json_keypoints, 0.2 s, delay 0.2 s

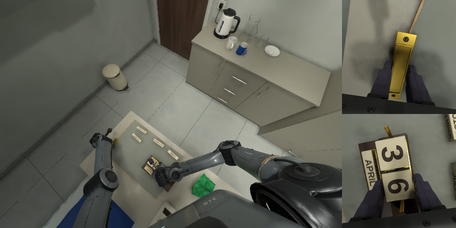R 212 75 86, 25 13 -96, 46 -89 0, 53. L 501 348 23, -4 5 -100, -77 -64 0, 28. Base. Camera 211 -23 988, 33 -15 -93, -41 -91 0
{"right": {"points": [181.1, 58.9, 200.9, 195.0, 107.0, 86.0, 228.3, 42.5, 85.9]}, "left": {"points": [506.1, 342.2, 143.1, 483.1, 333.2, 23.2, 519.9, 363.5, 23.4]}, "base": [0.0, 0.0, 0.000]}

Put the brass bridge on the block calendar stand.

{"right": {"points": [181.1, 59.2, 208.0, 193.5, 110.2, 93.0, 230.0, 39.8, 93.0]}, "left": {"points": [504.3, 340.7, 151.0, 484.5, 334.6, 31.2, 515.0, 359.3, 31.3]}}
